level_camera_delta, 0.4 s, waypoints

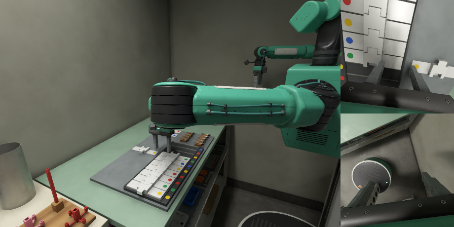R 591 198 1212, 0 100 0, 61 0 79, 110. L -51 403 740, 0 100 0, -88 1 47, 57. Base. Camera 465, -1 30 95, 100 4 0

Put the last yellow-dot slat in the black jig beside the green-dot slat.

R500500500 L402509557501500501500 B500500500
